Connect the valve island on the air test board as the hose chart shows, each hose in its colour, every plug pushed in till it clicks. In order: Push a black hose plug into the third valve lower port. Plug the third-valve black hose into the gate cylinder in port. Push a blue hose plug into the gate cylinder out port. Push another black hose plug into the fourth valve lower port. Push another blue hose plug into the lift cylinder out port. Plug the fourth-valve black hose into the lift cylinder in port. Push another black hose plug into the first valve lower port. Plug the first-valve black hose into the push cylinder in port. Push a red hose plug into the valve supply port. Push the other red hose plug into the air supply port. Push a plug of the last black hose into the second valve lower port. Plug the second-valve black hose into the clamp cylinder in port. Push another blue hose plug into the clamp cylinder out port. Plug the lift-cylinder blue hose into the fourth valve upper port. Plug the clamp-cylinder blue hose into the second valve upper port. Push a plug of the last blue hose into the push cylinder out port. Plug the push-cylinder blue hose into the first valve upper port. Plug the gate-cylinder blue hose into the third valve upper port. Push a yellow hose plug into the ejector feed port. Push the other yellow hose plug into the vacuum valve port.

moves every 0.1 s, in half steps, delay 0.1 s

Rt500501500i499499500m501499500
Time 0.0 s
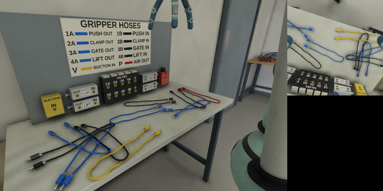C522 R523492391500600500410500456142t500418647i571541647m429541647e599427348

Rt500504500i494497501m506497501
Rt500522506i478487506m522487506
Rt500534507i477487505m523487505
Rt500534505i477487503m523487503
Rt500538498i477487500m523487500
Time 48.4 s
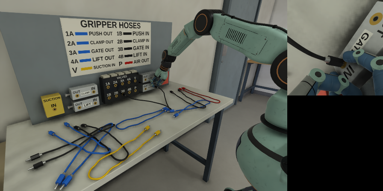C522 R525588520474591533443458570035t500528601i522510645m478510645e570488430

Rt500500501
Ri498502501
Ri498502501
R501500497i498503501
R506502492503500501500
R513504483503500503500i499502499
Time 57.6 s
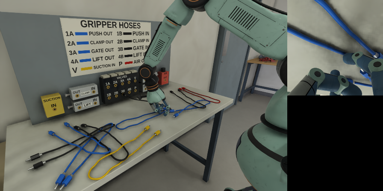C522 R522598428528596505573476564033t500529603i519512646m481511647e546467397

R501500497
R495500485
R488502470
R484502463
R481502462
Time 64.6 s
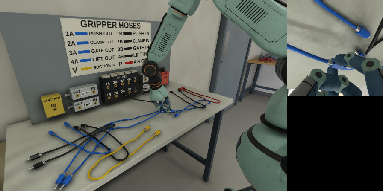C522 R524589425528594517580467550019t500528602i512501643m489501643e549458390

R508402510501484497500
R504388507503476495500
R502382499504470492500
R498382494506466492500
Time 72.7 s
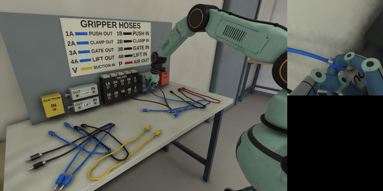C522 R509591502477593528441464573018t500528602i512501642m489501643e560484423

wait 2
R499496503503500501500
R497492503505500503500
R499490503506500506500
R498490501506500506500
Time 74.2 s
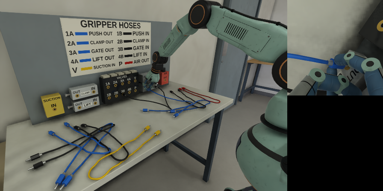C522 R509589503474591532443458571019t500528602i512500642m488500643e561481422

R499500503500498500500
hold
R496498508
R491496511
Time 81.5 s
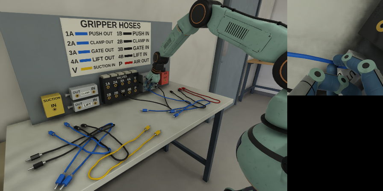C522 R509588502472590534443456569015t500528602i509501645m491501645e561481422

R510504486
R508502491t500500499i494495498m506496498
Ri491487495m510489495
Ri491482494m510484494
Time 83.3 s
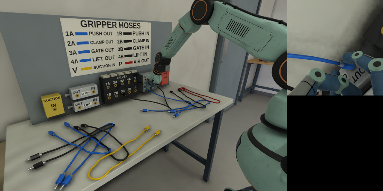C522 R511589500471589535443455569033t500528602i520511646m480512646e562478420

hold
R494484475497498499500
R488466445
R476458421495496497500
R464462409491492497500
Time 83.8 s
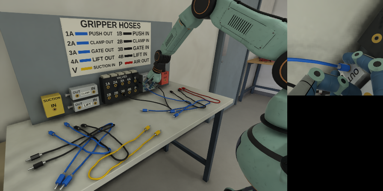C522 R509584492471590533442456569033t500528602i520512646m480512646e562473417

R448472405488492496500
R433482406488492496500
R426492409490492495500
R423498412492492494500
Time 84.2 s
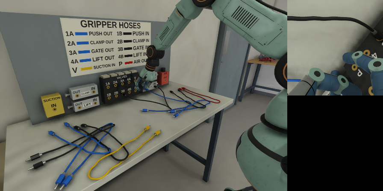C522 R496579472472593525437463568033t500528602i520512646m480512646e558465407

R420500415492492494500
R420500415494492496500
R421500412496494495500
R419498413497494497500
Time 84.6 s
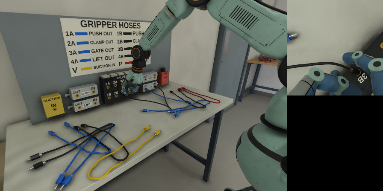C522 R478579453475595519432469566033t500528602i520512646m480512646e549466400

R421500414499494496500
R421500414501496496500
R421500414501496497500
R421500412502496499500
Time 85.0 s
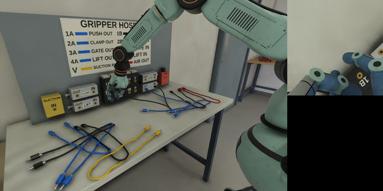C522 R460579434478596518428472564033t500528602i520512646m480512646e540470391

R421500412504496501500
R421502414505496503500
R425506417506496504500
R430508422504494505500
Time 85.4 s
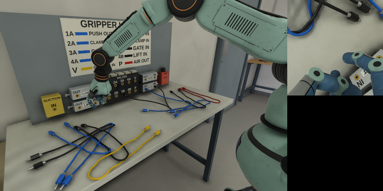C522 R443579415477595520427469560033t500528602i520512646m480512646e531476381

R440512433502494506500
R451512447
R473508469501498502500
R491504490
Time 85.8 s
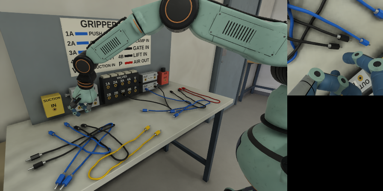C522 R430582402474594521426467558033t500528602i520512646m480512646e524484373

hold
R501500502
hold
hold
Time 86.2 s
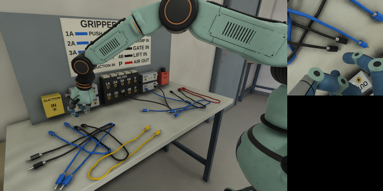C522 R430582401473594521425466557033t500528602i520512646m480512646e523485372

R494500506501490502500
R487500513501482502500
R490502509500486500500
hold
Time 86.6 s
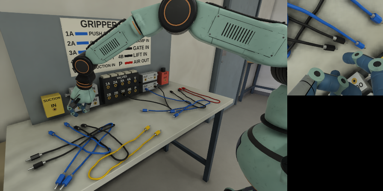C522 R428582403471594519421465551033t500528602i520512646m480512646e523486373

hold
hold
hold
R503500501
hold
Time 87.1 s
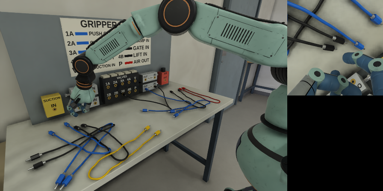C522 R428582403471594518421466550033t500528602i520512646m480512646e523487374

hold
hold
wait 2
R497500499500498500500
hold
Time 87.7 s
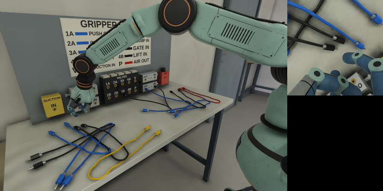C522 R428582403471594518421466550033t500528602i520512646m480512646e523486374

hold
hold
hold
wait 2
R501502502500502500500
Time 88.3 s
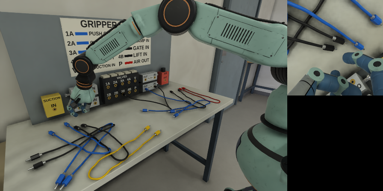C522 R428582403471594518420466550033t500528602i520512646m480512646e523487374

hold
hold
hold
R502498499
hold
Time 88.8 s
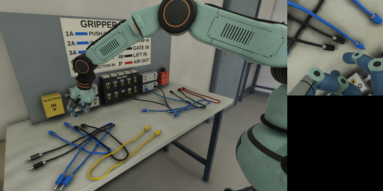C522 R428582403471594518421466550033t500528602i520512646m480512646e523487374

hold
hold
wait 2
R497500499
hold
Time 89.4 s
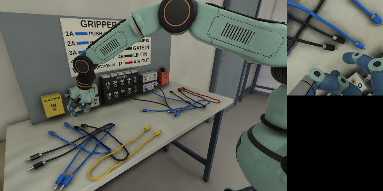C522 R428582403471594518421466550033t500528602i520512646m480512646e523486374

hold
hold
R504528505493500492500
R507556508488500483500
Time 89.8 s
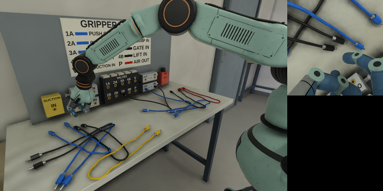C522 R428582403471594518421466550033t500528602i520512646m480512646e523487374

R508566510489500480500
R504560507491498484500
R503548503493500492500
R503534501497500497500
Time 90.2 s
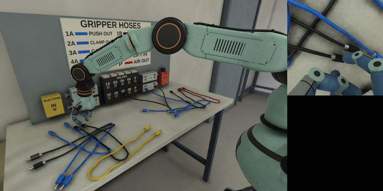C522 R430595404483598510417480552033t500528602i520512646m480512646e519503376

R500518500
Ri501500501
Ri503501502
Ri503501502
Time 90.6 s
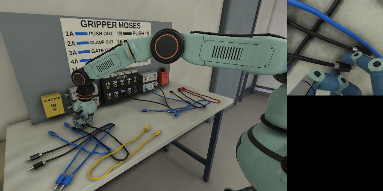C522 R430599404485598509417482552033t500528602i519511646m480511646e518508377

Ri503501502m500500501
Ri504501502
hold
R501502502i504501501
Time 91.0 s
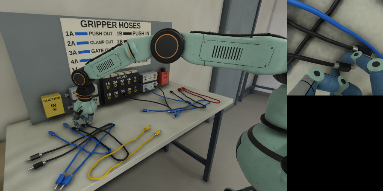C522 R430599404485598509417482552033t500528602i520511647m480511647e518508377

R501500502
Ri503501500m499501499
Ri502501499
Ri500501498
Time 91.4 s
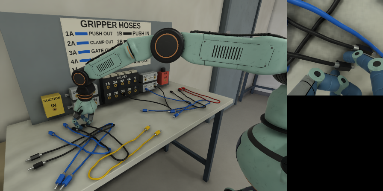C522 R430599405485598509417482552034t500528602i522512648m480511647e518508377

Ri498500498m500500501
Ri496500499
Ri498499500m501499500
Ri499499501
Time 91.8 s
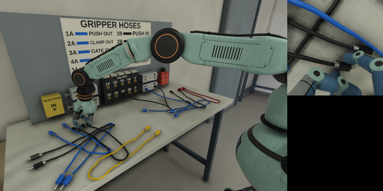C522 R430599405485598509417482552034t500528602i520512645m480512647e518508377

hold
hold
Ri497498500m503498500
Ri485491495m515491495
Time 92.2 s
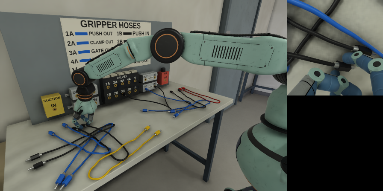C522 R430599405485598509417482552033t500528602i519511646m481511646e518508377

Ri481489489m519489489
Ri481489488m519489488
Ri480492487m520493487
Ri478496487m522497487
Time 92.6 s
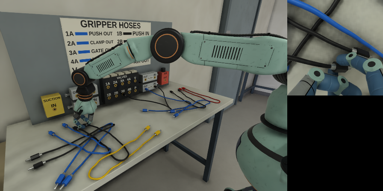C522 R430599405485598509417482552020t500528602i513502643m487502643e518508377

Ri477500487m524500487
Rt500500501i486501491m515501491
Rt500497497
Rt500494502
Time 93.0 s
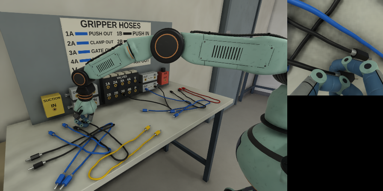C522 R430599405485598509417482552009t500529600i503501638m496502639e518508377

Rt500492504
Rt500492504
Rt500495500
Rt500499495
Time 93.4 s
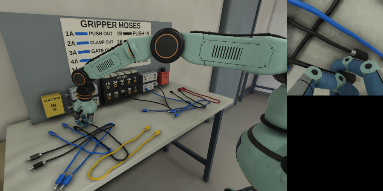C522 R430599405485598509417482552005t500522600i504502638m496503639e518508377

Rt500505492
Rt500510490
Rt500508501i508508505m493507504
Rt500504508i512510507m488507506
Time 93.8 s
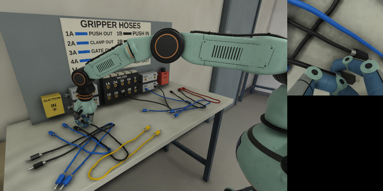C522 R430599405485598509417482552008t500525592i504501638m495503639e518508377

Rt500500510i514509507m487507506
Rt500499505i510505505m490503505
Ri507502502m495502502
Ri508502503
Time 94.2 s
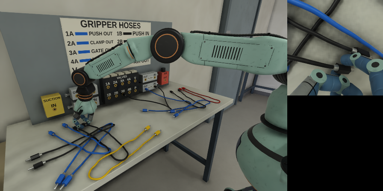C522 R430599405485598509417482552030t500529601i517511645m483511646e518508377

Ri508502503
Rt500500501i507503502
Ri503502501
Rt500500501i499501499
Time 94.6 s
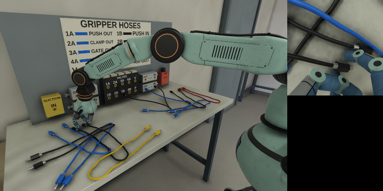C522 R430599405485598509417482552036t500528601i524512648m481511647e518508377

Rt500500501i494499497
Ri490498496
Ri495498498
Ri500499500
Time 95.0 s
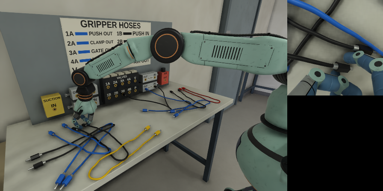C522 R430599405485598509417482552033t500529602i519512646m481511647e518508377

Ri503500501
hold
Ri501500501
R500486500503500503500i501500501
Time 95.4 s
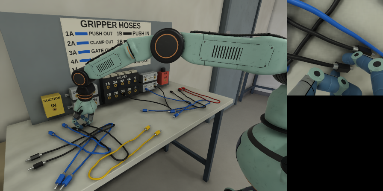C522 R430599405485598509417482552033t500529602i519511646m481511647e518508377

R499466498504500507500
R498448494506500511500
R496440493509500514500
R494442494509500514500
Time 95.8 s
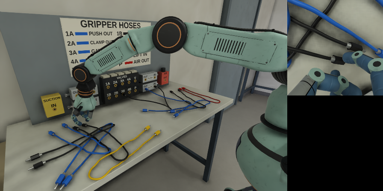C522 R430593404480597512418476552033t500529602i520511647m481511647e520498376

R494452494508500512500
R496470495
hold
R498498501501500502500
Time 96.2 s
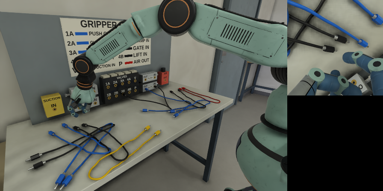C522 R429582403472594518420467550033t500529603i520511647m481511647e523487374

hold
hold
R503502503499502498500
R504504505501502497500
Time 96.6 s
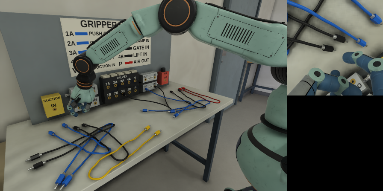C522 R428582403471594518420466550033t500529602i520511647m481511647e523487374

hold
R501500502
hold
hold
hold
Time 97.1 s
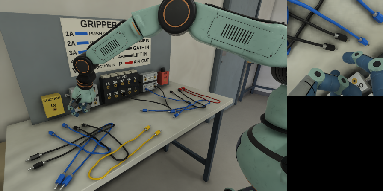C522 R429582404472594519420466550033t500529602i520511647m481511647e523487374

R499498498499502503500
hold
hold
hold
hold
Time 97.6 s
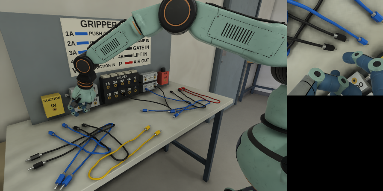C522 R429582404471594518421466551033t500529603i520511647m481511647e523486374

hold
hold
hold
R498500501501500497500
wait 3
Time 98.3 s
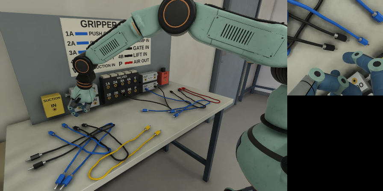C522 R429582404472594519421466551033t500529603i520511647m481511647e523487374

R500498500501498502500
hold
hold
hold
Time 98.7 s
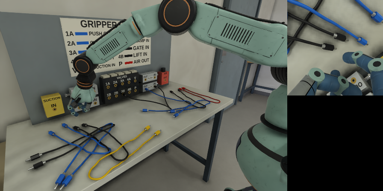C522 R428582404471594519421466550033t500529602i520511647m481511647e523487374

hold
R502502499498500501500
hold
hold
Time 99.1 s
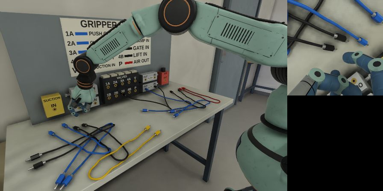C522 R429582404471594518421466551033t500529603i520511647m481511647e523486374

hold
R502500499
R503500501 B500501500
R504500505 B500503500
R506500504 B500504500
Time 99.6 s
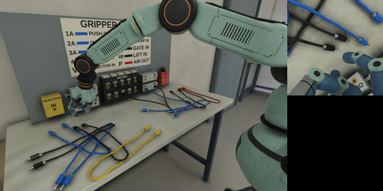C522 R429582404471594518421466551033t500529602i520511647m481511647e524486374

R506500506 B500505500
R509500510 B500506500
R511500509 B500507500
R514500510 B500508500
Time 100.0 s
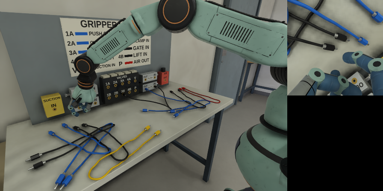C522 R429582404471594518421466551033t500529602i520511647m481511647e523485374

R514500512 B500510500
R515500514 B500511500
R518502515 B500511500
R520500517 B500512500
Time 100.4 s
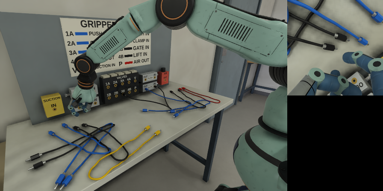C522 R429582404471594518421466550033t500529603i520511647m481511647e521482373

R523500518 B500513500
R520500517 B500514500
R521500518 B500515499
R524500522 B500515499
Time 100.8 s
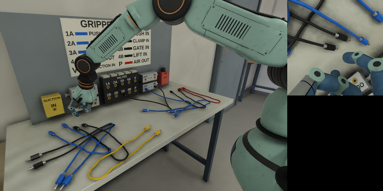C522 R429582404471594518421466551033t500529602i520511647m481511647e519479371

R524500522 B500515500
R526500521 B500516500
R526500521 B500517500
R526500521 B500517500
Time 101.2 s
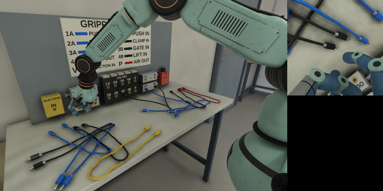C522 R430582405471594518421465551033t500528603i520511647m481511647e517476369

R526500521 B500516500
R526500523 B500516500
R526500523 B500517500
R526500521 B500517500
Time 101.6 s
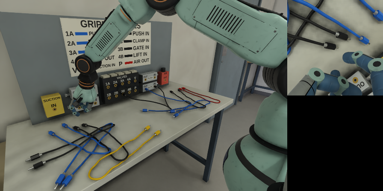C522 R430582405471594518421466551033t500529602i520511647m481511647e514473367

R524500522 B500517500
R524500522 B500516500
R524500522 B500515500
R525500519 B500515500
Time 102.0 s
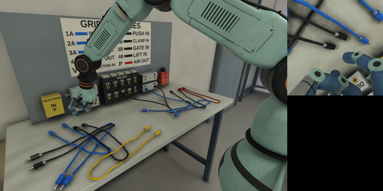C522 R430582405471594518421466551033t500529602i520511647m481511647e511470365

R523500518 B500514499
R520502517 B500513499
R519500519 B500513500
R520500517 B500512500
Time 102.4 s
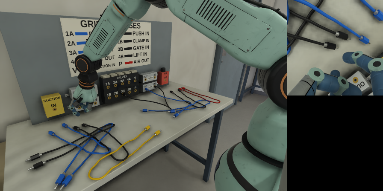C522 R430582405471594518421466551033t500529602i520511647m481511647e509469363

R517500513 B500511500
R515500514 B500510500
R514500512 B500509500
R511500509 B500508500
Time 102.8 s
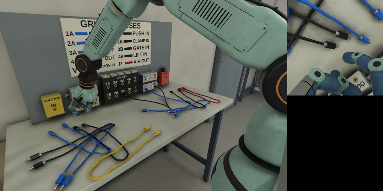C522 R430582405471594518421466551033t500529602i520511647m481511647e507467362

R511500507 B500507500
R509500508 B500505500
R506500506 B500504500
R506500504 B500503500
